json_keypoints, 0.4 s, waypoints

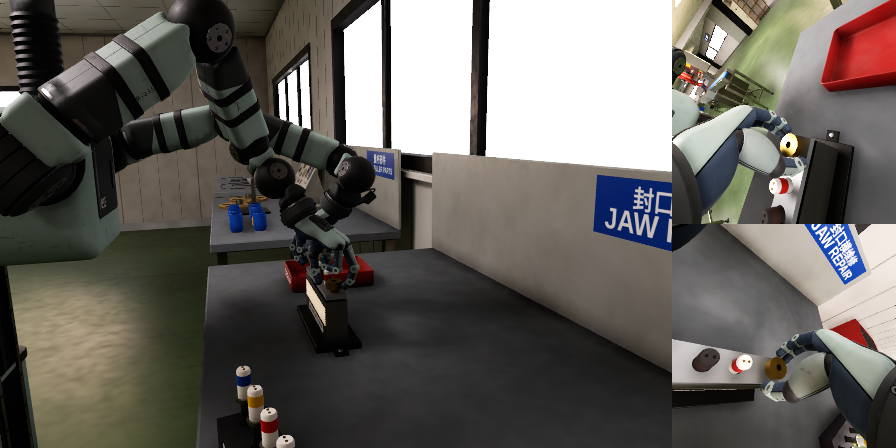R 494 -79 979, 0 1 -100, 81 -58 0, 39, tips 13 14 104, 20 65 105, 6 65 105, -8 34 55. L 494 83 974, -1 0 -100, 82 -58 0, 39, tips 13 -13 105, 20 -65 105, 6 -65 105, -8 -34 55. Base. Camera 320 -897 1231, 21 96 -18, 97 -22 -3
{"right": {"points": [494.1, -79.9, 1098.6, 470.1, -62.2, 978.8, 518.0, -96.3, 978.5], "thumb": [12.9, 13.6, 104.2], "index": [20.2, 65.1, 105.2], "middle": [5.6, 65.1, 105.3], "ring": [-8.4, 34.0, 55.5]}, "left": {"points": [495.0, 83.5, 1094.0, 518.4, 66.0, 973.9, 470.1, 100.1, 974.1], "thumb": [12.9, -13.4, 104.7], "index": [20.3, -65.4, 105.4], "middle": [5.6, -64.8, 105.1], "ring": [-8.3, -34.0, 55.4]}, "base": [0.0, 0.0, 0.000]}

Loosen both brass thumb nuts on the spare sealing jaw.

{"right": {"points": [494.6, -79.7, 1098.5, 474.5, -64.9, 978.7, 514.3, -93.1, 978.4], "thumb": [12.9, 17.7, 104.2], "index": [20.1, 59.0, 105.3], "middle": [5.6, 58.8, 105.3], "ring": [-8.4, 34.0, 55.0]}, "left": {"points": [494.9, 83.4, 1093.9, 513.9, 69.3, 973.8, 474.6, 96.7, 973.9], "thumb": [12.9, -19.4, 104.7], "index": [20.3, -59.2, 105.4], "middle": [5.6, -58.7, 105.1], "ring": [-8.3, -34.0, 55.0]}, "base": [0.0, -0.1, 0.000]}
